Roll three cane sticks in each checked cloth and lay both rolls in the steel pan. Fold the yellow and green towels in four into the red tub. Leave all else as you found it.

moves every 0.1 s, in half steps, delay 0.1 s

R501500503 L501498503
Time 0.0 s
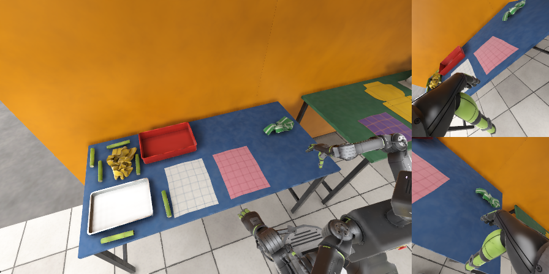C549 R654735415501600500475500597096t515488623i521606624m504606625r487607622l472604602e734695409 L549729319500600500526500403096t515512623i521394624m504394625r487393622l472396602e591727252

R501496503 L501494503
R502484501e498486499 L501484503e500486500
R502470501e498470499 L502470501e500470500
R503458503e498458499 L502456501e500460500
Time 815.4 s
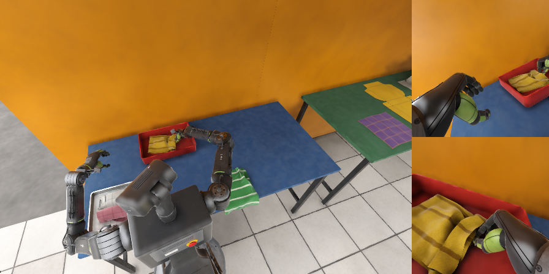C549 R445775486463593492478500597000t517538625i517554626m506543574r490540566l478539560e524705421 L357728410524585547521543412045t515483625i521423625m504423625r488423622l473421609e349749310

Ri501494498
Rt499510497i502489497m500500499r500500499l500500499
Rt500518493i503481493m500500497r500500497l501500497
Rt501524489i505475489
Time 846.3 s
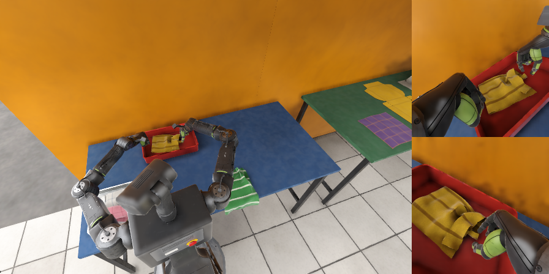C549 R455766481483596478470516594012t515527624i516565625m506543574r490540566l478539560e527698420 L401746457530594519507517402000t521456580i517452624m506457575r490459566l478461560e357713355

R499502497t500498500i500496500
Ri500496500
R499498497i500496500
Ri500496500
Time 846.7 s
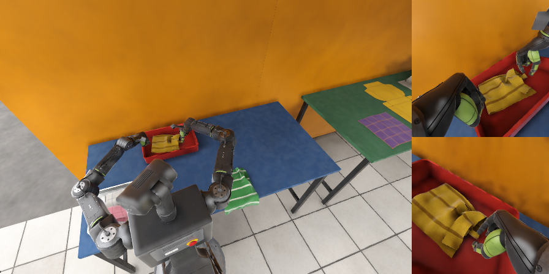C549 R455767481485596477470517594010t515527624i516561625m506543574r490540566l478539560e526698421 L401746457530594519507517402000t521456580i517452624m506457575r490459566l478461560e357713355

Ri500496500
Ri501495500
Ri501495500
Ri501495500
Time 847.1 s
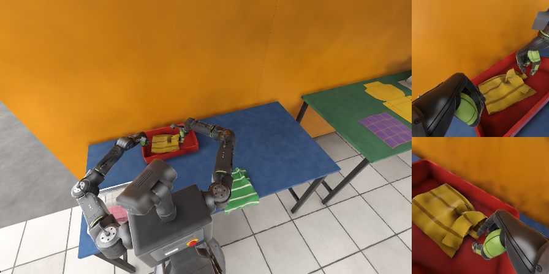C549 R455767481485596478470517594009t515526624i516556626m506543574r490540566l478539560e526698421 L401746457530594519507517402000t521456580i517452624m506457575r490459566l478461560e357713355

Rt500503500i500498499
Rt500508499i500494498m500500498r500500498l501501498
Rt500506500i500499500m500501500r500500499l501500500
Rt500505501m500500501
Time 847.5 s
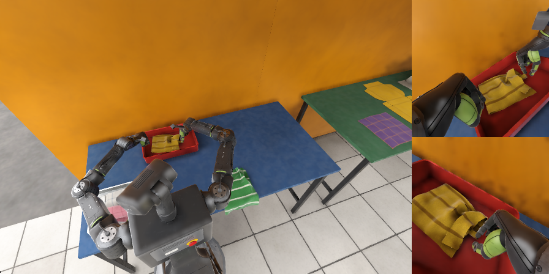C549 R455767481485596478470517594004t515528624i517551625m506544574r490540566l479539560e526698421 L401746457530594519507517402000t521456580i517452624m506457575r490459566l478461560e357713355

R501500498t500503501i500501501m500500501r500500501l500500501
R501504498t500505500
R501508498t500507500e490500503
R499508497t500506500
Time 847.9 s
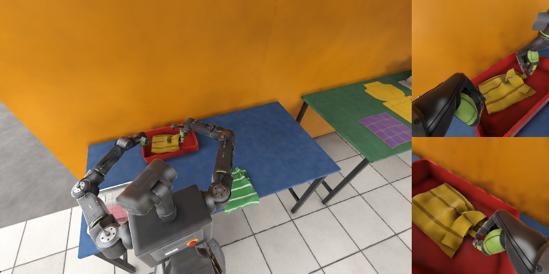C549 R455768481485596477470517594000t515535625i517551626m506544574r490540566l479539560e526699421 L401746457530594519507517402000t521456580i517452624m506457575r490459566l478461560e357713355

R499506497t500505500
R501510496t500503499i500498499
R501510498t500508497i501492497m500500499r500500499l500500499
R501510498500502500500t501510496i502489496m500500497r500500497l501500497
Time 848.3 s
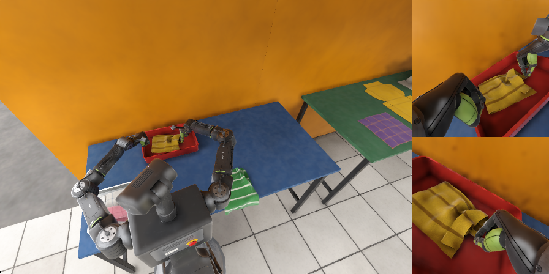C549 R455770481485596477470517594000t515539625i517552626m506544574r490540566l479539560e526699421 L401746457530594519507517402000t521456580i517452624m506457575r490459566l478461560e357713355

R501508498t500505499i501495499
R501508498m500500497r500500497
R501506498t501508498i501491497m500500497r500500497l500500498
R499504497t501514495i502485494m500500497r500500497l500500498
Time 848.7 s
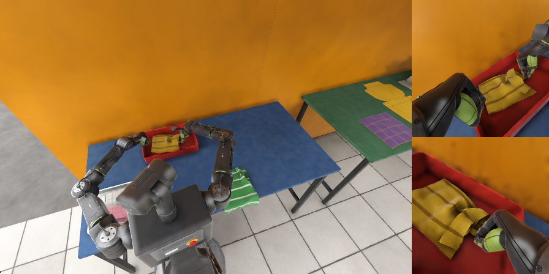C549 R455772482485596477470517594000t515540625i517551625m506544571r490540563l479539557e525700421 L401746457530594519507517402000t521456580i517452624m506457575r490459566l478461560e357713355

R499504497t502515494i503484493m500500497r500500497l500500498
Rm500500497r500500497l501501498
Rt502515494m500500497l501501498
R501498498m500500497r500501498l500501498
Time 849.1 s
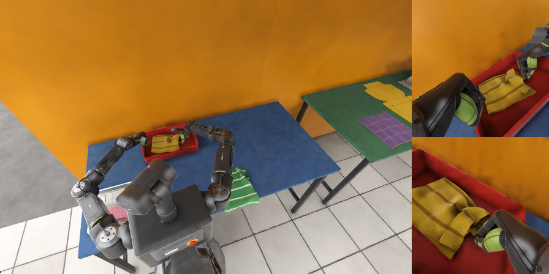C549 R455774482485596477470517594000t515540624i517549625m506544567r490540559l479540554e525701421 L401746457530594519507517402000t521456580i517452624m506457575r490459566l478461560e357713355

Rm500500497r500501498l500501498
hold
Rm500501498r499501498l500501498
hold
R501500496r500501499
R501502496r500502499
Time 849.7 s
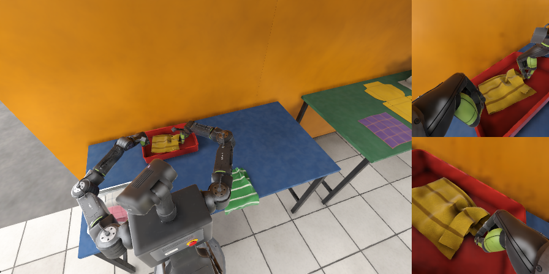C549 R455774482485596477470517594000t514540624i517549625m506545563r490541556l478541551e525701421 L401746457530594519507517402000t521456580i517452624m506457575r490459566l478461560e357713355

R499502497
R499500497
R499500497
hold
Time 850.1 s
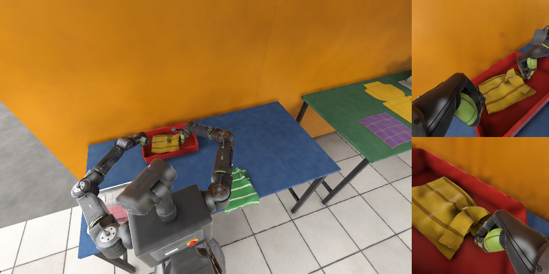C549 R455775482485596477470517594000t514540624i517549625m506545563r490543556l478541551e525702421 L401746457530594519507517402000t521456580i517452624m506457575r490459566l478461560e357713355

R501500498
R501502498
Ri503485494
hold
hold
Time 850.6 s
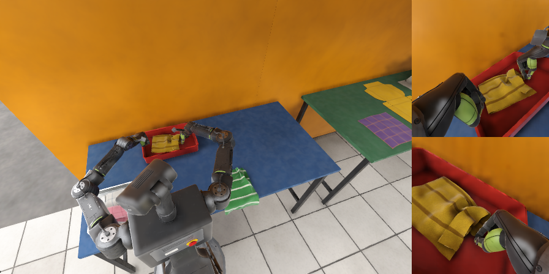C549 R455775482485596478470517594000t514540624i517549625m506545563r490543556l478541551e525702421 L401746457530594519507517402000t521456580i517452624m506457575r490459566l478461560e357713355

Rt502516495
Ri503486494
R500500496
Rt503518494i503486494
R501498498
R501496498
R499496497i503485493
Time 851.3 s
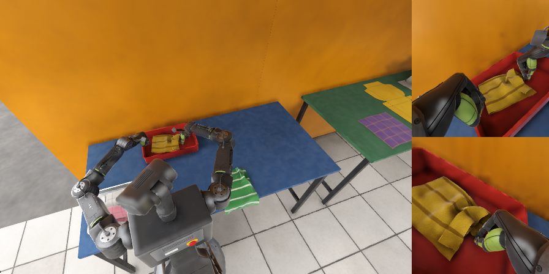C549 R455775482485596478470517594000t514539625i517548625m506545563r490543556l478541551e525702421 L401746457530594519507517402000t521456580i517452624m506457575r490459566l478461560e357713355

R498492499
R497488503
R496486505i503484493
R495488507
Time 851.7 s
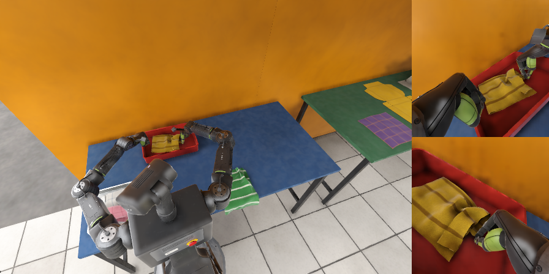C549 R455774483485596477471517594000t514540625i517549625m506545563r490543556l478541551e524702421 L401746457530594519507517402000t521456580i517452624m506457575r490459566l478461560e357713355

R496488509
R496490509
R496488509502500501500
R500488506504500501500
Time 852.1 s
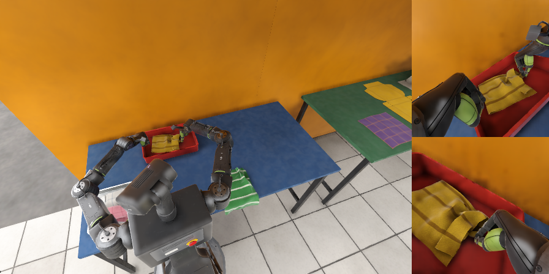C549 R454772485485596477470517594000t514540625i517550625m506545563r490543556l478541551e522702421 L401746457530594519507517402000t521456580i517452624m506457575r490459566l478461560e357713355

R503486503507500505500
R505484504507500505500
R507484503507500505500
R509486504507500505500
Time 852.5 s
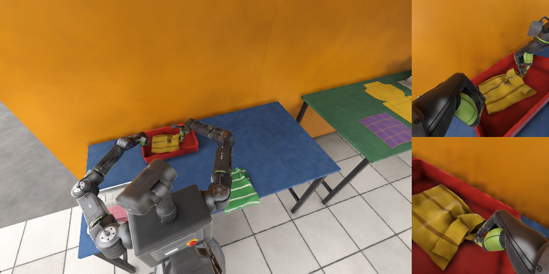C549 R454770487483597481470513594000t514540625i517550625m506545563r490543556l478541551e524701421 L401746457530594519507517402000t521456580i517452624m506457575r490459566l478461560e357713354

R508488501
R508490501504500501500
R507492498504500501500
R505494498t501506498i500497499
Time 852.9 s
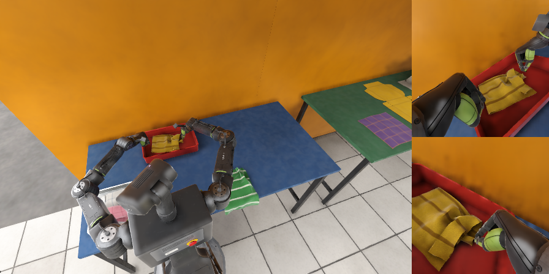C549 R456768488480597485470509595000t514540625i517550625m506545563r490543556l478541551e527700421 L401746457530594519507517402000t521456580i517452624m506457575r490459566l478461560e357713354

R501494496502500501500t501504499i500499500m500499503r500499503l500499502
Rm500499505r500499504l501499504
Rt501504498i501497499m500499505r500499505
R501498498i501497499m500500504r500499503l501499503
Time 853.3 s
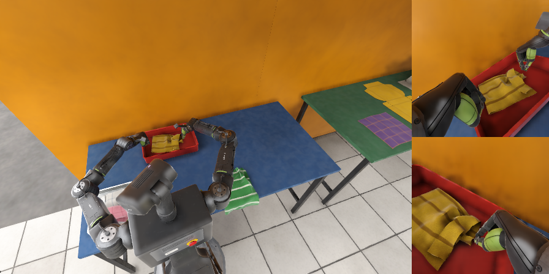C549 R457767488480597486470507595000t514540625i517551625m506544566r490542559l479540553e528700420 L401746457530594519507517402000t521456580i517452624m506457575r490459566l478461560e357713355

Rt501504498i501498499r500499502
Rt501503499i501500500m500500502r500499502l500499502
Ri500501500m500500502
R500496496t501501499i500504501m500500502r500500502l500500502
R499496491t500496499i499510501m500500503r500500502l500500502
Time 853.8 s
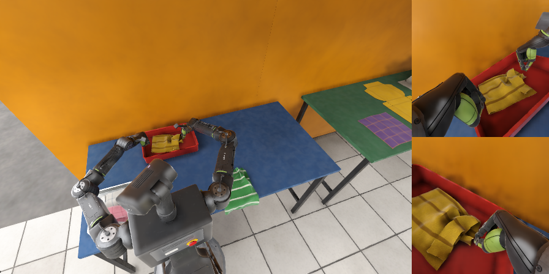C549 R457767488480597486470508595000t514538625i518550625m506544570r490541562l479539557e528700420 L401746457530594519507517402000t521456580i517452624m506457575r490459566l478461560e357713355

R500498489498500499500t500492499i498514501m500500503r500500502
R499498487t500493500i498514501m500500503r500500502l500500502
R499498485496498499500i498508499r500500502
R499498485497500497500i499503499
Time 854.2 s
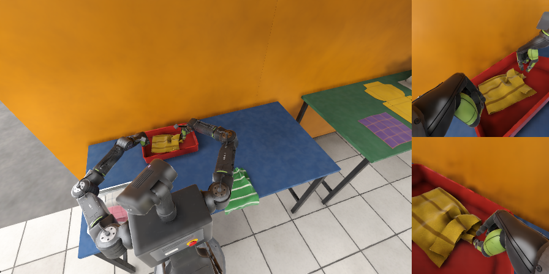C549 R457767486480597485469509595006t514532624i516562626m506544574r490541565l478539559e529700420 L401746457530594519507517402000t521456580i517452624m506457575r490459566l478461560e357713355

R499500487497500497500
R499500487t501501500
R499502485496500499500
R499502487495500496500t500501500
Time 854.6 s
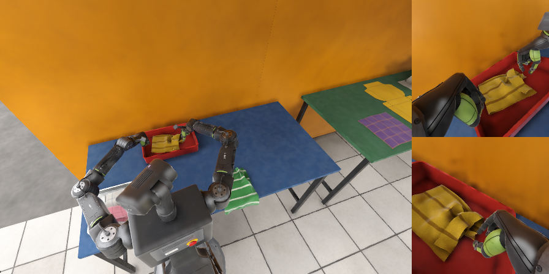C549 R457768483482597482469511595007t515531624i516562626m506544574r490541566l478539559e529699420 L401746457530594519507517402000t521456580i517452624m506457575r490459566l478461560e357713355

R498504489495500496500
R497504490495500496500
R498508493
R500508496496500499500
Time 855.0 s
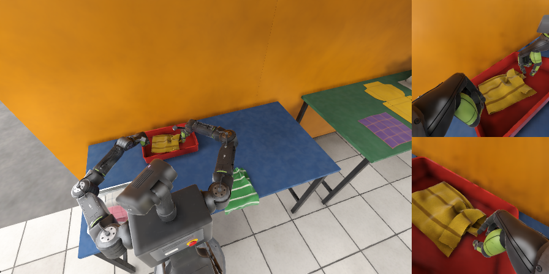C549 R457769481484596479470516594007t515531624i516562626m506544574r490541566l478539559e528700420 L401746457530594519507517402000t521456580i517452624m506457575r490459566l478461560e357713355

R501510498
R498510499t500501500e486502503 Le502502501
R497508501
R497504501
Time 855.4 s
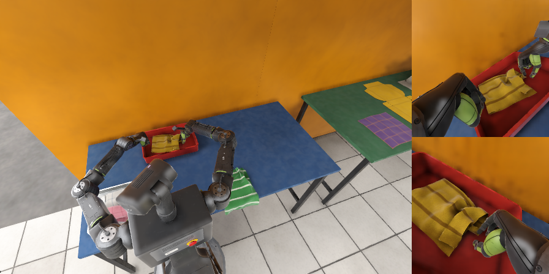C549 R457772481485596477470518594006t515532624i516563626m506544574r490541566l478539559e526700421 L401746457530594519507517402000t521456580i517452624m506457575r490459566l478461560e357713354

R500504500
R500502500i500499500
hold
hold
